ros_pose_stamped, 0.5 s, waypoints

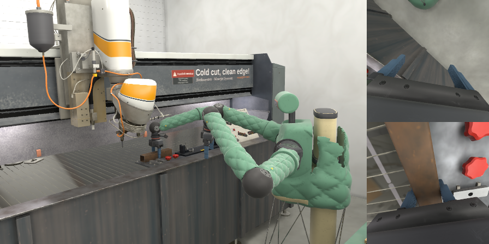R 984 -90 20, 0 0 -100, -89 46 0, 50. L 479 373 193, 10 -18 -98, 0 98 -18, 110. Base. Camera 90 1971 613, 31 -94 -15, -95 -31 -3
right_pose: {position: {x: 0.9842, y: -0.0895, z: 0.0202}, orientation: {x: 0.522, y: -0.853, z: 0.000, w: 0.001}}
right_gripper: {position: 0.0499}
left_pose: {position: {x: 0.4792, y: 0.3729, z: 0.1933}, orientation: {x: -0.002, y: 0.995, z: -0.089, w: 0.049}}
left_gripper: {position: 0.1100}
base: {forward: 0.0000, left: 0.0000, turn_left: 0.000}

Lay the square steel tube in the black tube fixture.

right_pose: {position: {x: 0.9755, y: -0.0993, z: 0.1194}, orientation: {x: 0.522, y: -0.853, z: 0.000, w: -0.002}}
right_gripper: {position: 0.0399}
left_pose: {position: {x: 0.4784, y: 0.3732, z: 0.1935}, orientation: {x: -0.002, y: 0.995, z: -0.089, w: 0.049}}
base: {forward: 0.0000, left: -0.0001, turn_left: 0.000}
